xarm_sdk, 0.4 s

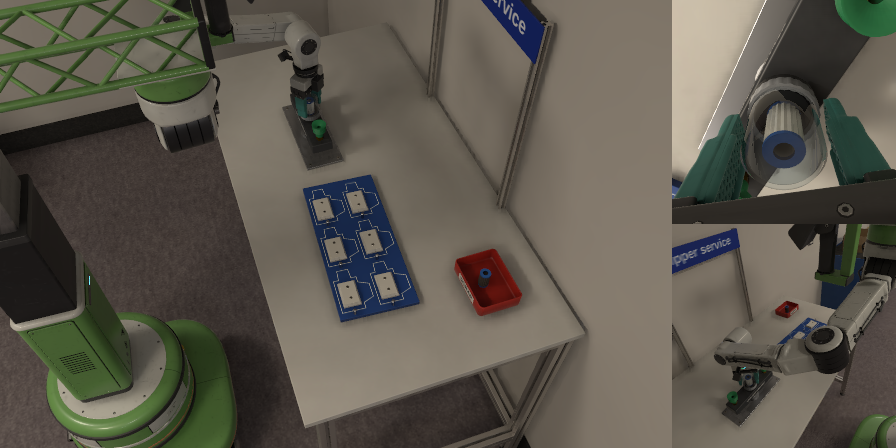R 653 400 112, 0 0 -100, 74 67 0, 59. Base. Camera 395 -985 1348, 14 60 -79, 96 -27 -4
arm.set_servo_cartesian([652.7, 399.7, 111.8, 179.9, 0.2, 132.2])
arm.set_gripper_position(534)
base.move(0.0, 0.0, 0.0)

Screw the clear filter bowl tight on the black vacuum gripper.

arm.set_servo_cartesian([652.8, 399.8, 112.2, 179.9, 0.2, 132.1])
arm.set_gripper_position(380)
